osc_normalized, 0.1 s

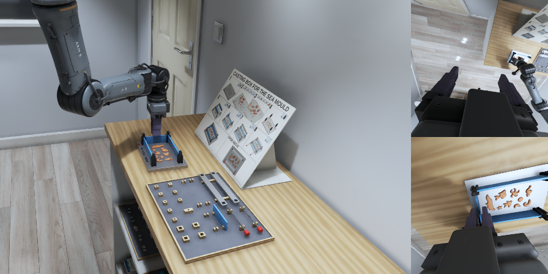R 371 40 62, 0 0 -100, -6 -100 0, 14. L 440 374 555, 0 0 -100, 0 -100 0, 94. Base. Camera -6 -1152 665, 39 81 -44, 91 -40 8

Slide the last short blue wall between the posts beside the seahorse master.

[0.004, -0.065, 0.043, 0.001, -0.001, -0.054, 0.70, 0.000, 0.000, 0.000, 0.000, 0.000, 0.000, -1.00, 0.000, 0.000, 0.000]
